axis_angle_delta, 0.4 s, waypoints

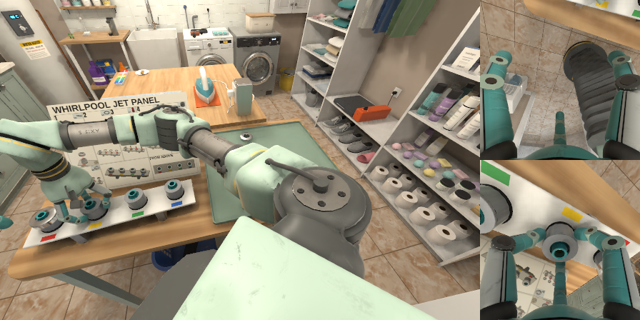R 565 -98 89, 0 0 -100, 69 72 0, 48, tips 0 -32 146, 28 16 147, -27 16 146. L 483 89 261, 0 0 -100, 0 -100 0, 142, tips 0 82 147, 71 -41 147, -71 -41 147. Base. Head -59 45. Camera 69 -70 557, 36 -61 -71, -86 -51 0

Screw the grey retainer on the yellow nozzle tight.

right position: 0.0 0.0 0.0; rotation: -0.01 0.01 -1.00 2.8; gripper: 5.8; thumb: 0.0 -0.4 0.0; index: 0.4 0.3 0.0; middle: -0.4 0.2 0.0
base: 0.0 0.0 0.0
